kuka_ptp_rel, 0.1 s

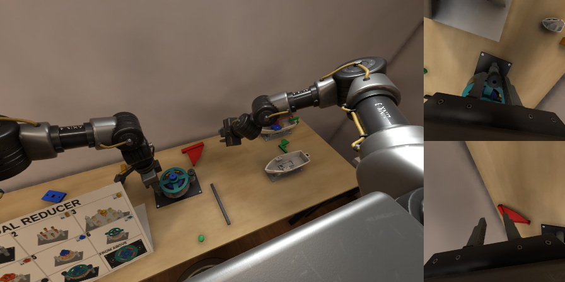R joints 91 45 -120 110 -29 -37 56, 601 -257 154, 62 16 -77, -78 16 -60, 37. L joints 87 8 -109 92 -70 -3 91, 495 72 110, 0 0 -100, 99 14 0, 36. Torso joints 820. Base. Camera 124 -28 713, 62 -23 -75, -35 -94 0

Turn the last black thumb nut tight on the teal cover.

L: PTP_REL {A1 0.77, A2 -0.29, A3 -1.39, A4 0.12, A5 1.27, A6 0.71, A7 -10.60}
L: GRIP(0.4)
